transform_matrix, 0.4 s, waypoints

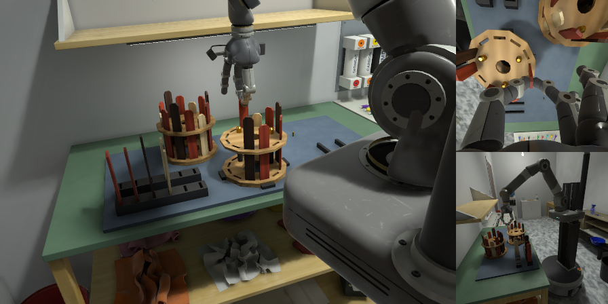R 628 -107 219, 7 -2 -100, 96 -28 7, 0, tips 0 -15 175, 30 94 177, 0 9 177, -30 94 177. Base. Camera -137 426 521, 76 -46 -46, -55 -84 -6
matrix: 0.276 0.959 0.067 0.628 0.961 -0.276 -0.017 -0.107 0.002 0.069 -0.998 0.219; gripper: 0.000; thumb: 0.000 -0.015 0.175; index: 0.030 0.094 0.177; middle: 0.000 0.009 0.177; ring: -0.030 0.094 0.177
base: 0.000 0.000 0.000

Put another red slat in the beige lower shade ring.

matrix: 0.276 0.959 0.072 0.628 0.961 -0.275 -0.017 -0.107 0.003 0.074 -0.997 0.193; thumb: 0.000 -0.003 0.170; middle: 0.000 -0.009 0.169
